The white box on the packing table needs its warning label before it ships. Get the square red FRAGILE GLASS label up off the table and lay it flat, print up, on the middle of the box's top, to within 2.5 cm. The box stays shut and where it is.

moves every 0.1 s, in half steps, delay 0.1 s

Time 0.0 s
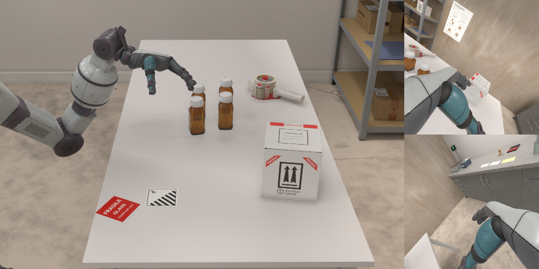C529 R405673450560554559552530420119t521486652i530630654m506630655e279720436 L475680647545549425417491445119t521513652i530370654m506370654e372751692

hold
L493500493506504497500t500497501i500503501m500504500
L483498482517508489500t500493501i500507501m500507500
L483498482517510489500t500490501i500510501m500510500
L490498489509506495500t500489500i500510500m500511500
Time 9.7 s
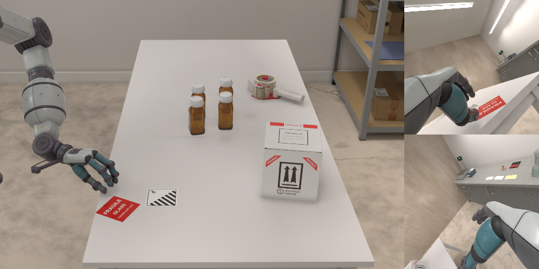C529 R405619450560554560552530420119t521486652i530630654m506630655e277664449 L423749612567565465442576530031t522468653i530416655m506416655e345668729

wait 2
L502504498
L504508497
L504510497
L506510497
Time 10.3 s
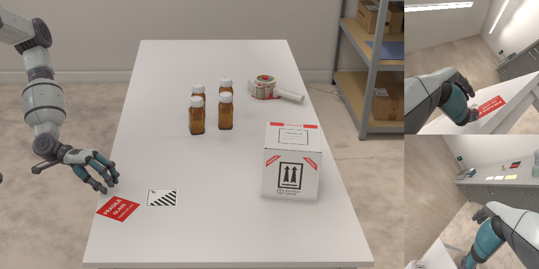C529 R405618450560554560552530420119t521486652i530630654m506630655e277664449 L424749612567565466442576530031t522468653i530416655m506416655e345668729

L506510497
L504510497
L502510500
L500510500
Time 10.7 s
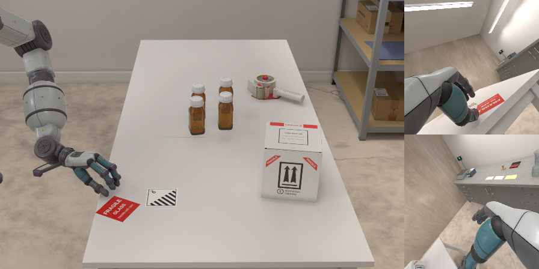C529 R405619450560554560552530420119t521486652i530630654m506630655e277664449 L425751612567565466442576530031t522468653i530416655m506416655e345670728

L500510500
L500510500
L500512500
L500498500
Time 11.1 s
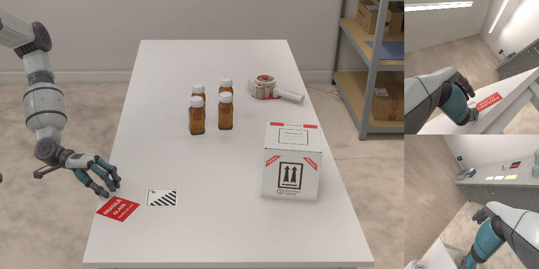C529 R405618450560554560552530420119t521486652i530630654m506630655e277664449 L425753612567565465442576530030t522466653i530416655m506416655e345671727

L502494500t499505501
Lt499505501
Lt500502501
hold
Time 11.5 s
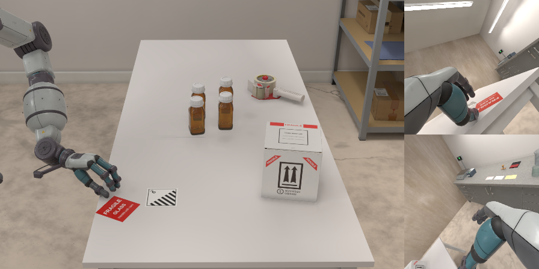C529 R405619450560554560552530420119t521486652i530630654m506630655e277664449 L425753612567565465442576530030t521467653i530416655m506416655e345671727

hold
L502502500
L504502497
L506500497t500503500
L508500497
L510500497
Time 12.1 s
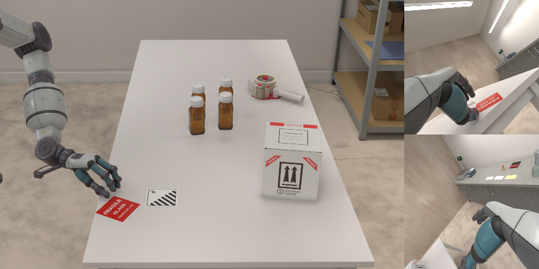C529 R405618450560554560552530420119t521486652i530630654m506630655e277664449 L425753611567565466442576530030t522467653i530416655m506416655e345671727

L509500495
L509498495t499503500
L509498495
L510500497
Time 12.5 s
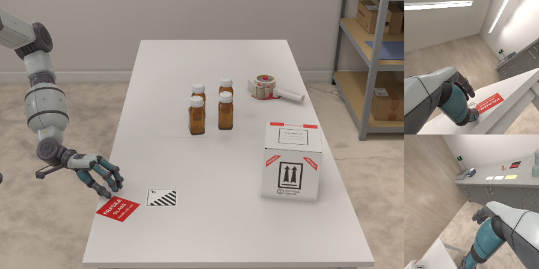C529 R405619450560554560552530420119t521486652i530630654m506630655e277664449 L427752611567566465442576530032t521468653i530416655m506416655e346672727

L508500497
L512500496t500500501
L513500494
L502502500500500500500t500497500
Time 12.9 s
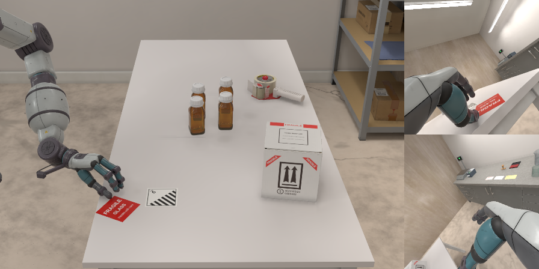C529 R404618450560554560552530420119t521486652i530630654m506630655e277664449 L428752610567566466441575530035t521471653i530416655m506416655e346672726

hold
L500504500t501495500
Lt501496500
hold
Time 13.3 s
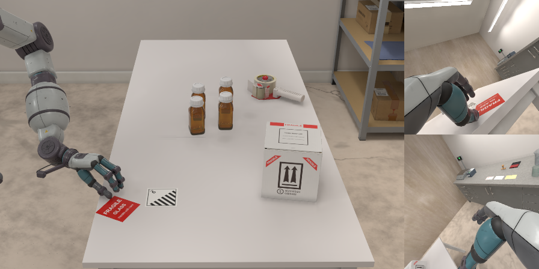C529 R405619450560554560552530420119t521486652i530630654m506630655e277664449 L428752610566566466441575530033t521470654i530416655m506416655e346671727

Lt501496499
L506500497
L508500497
L508500497t501495499
L510500497
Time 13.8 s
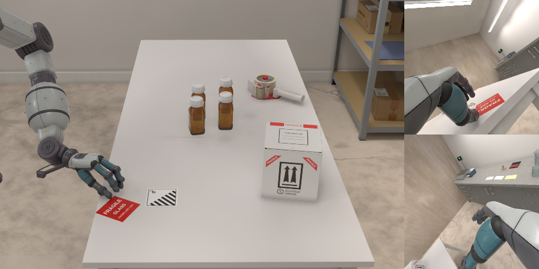C529 R405618450560554560552530420119t521486652i530630654m506630655e277664449 L428752610566566466441575530033t521470654i530416655m506416655e346672727

Lt502494499
Lt502493499
hold
Lt502492498
L507500495t502491498
L509500495
L511498494
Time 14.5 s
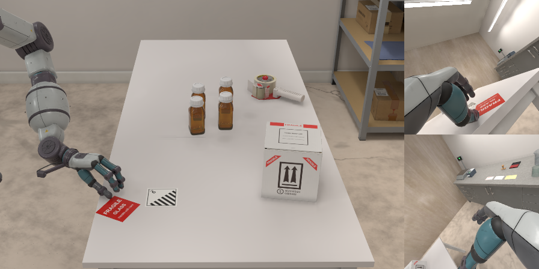C529 R404618450560554560552530420119t521486652i530630654m506630655e277664449 L428752610566567466441574531034t521470653i530416655m506416655e347671727

L509500495495500491500t502490499
L508502497492500485500t502489498
L504502497491500481500t502487498
L506500497489500481500
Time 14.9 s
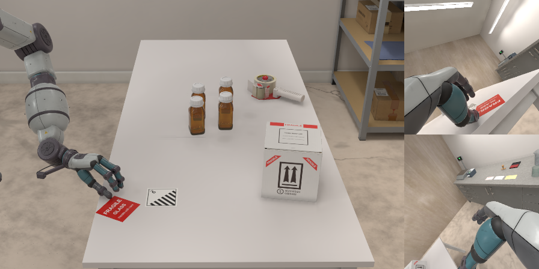C529 R404618450560554560552530420119t521486652i530630654m506630655e277664449 L428752610568565465442576530035t521471653i530416655m506416655e346673726

L506502497489500481500t502487498
L506502499489498481500t503486498
L502502500492498485500
L494504501497500492500t500499500
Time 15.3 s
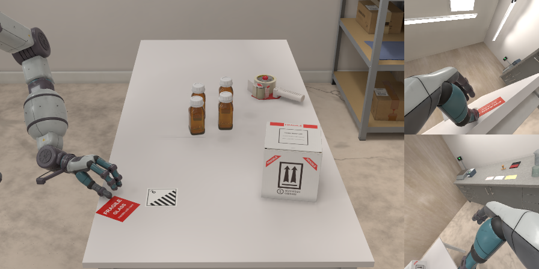C529 R404618450560554560552530420119t521486652i530630654m506630655e277664449 L427751611575554461452584524027t522464653i530416655m506416655e344677724

L488502504502500502500t499507501
L492500503505500509500t498509502
L502498500509500521500t499506501
L510496497514500526500
